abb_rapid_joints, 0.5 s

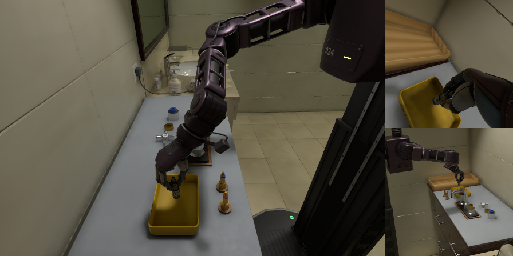R joints 76 2 -107 77 -139 58 -101, 532 128 940, -1 0 -100, 95 30 -1, 9, tips 13 27 104, 20 48 105, 6 48 106, -8 35 51, -18 34 46. Torso joints 783. Base. Camera 504 477 1321, -5 -84 -54, -100 8 -3
MoveAbsJ [76.0,2.3,-106.5,77.4,-138.8,57.8,-101.3], vmax, fine, tool0;
g_MoveTo 8.7;
Set_thumb [12.6,26.6,104.0];
Set_index [19.6,48.1,105.3];
Set_middle [5.6,47.5,105.6];
Set_ring [-8.1,34.9,50.9];
Set_little [-18.2,34.0,46.1];
Set_torso [782.8];
Set_base [0.0,0.0,0.0];

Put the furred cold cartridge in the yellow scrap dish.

MoveAbsJ [73.9,-1.6,-107.2,70.5,-139.4,54.8,-102.9], vmax, fine, tool0;
g_MoveTo 0.0;
Set_thumb [12.4,30.4,103.0];
Set_index [19.2,46.4,104.7];
Set_middle [4.6,44.5,103.6];
Set_ring [-8.1,35.0,50.8];
Set_little [-18.0,34.0,46.0];
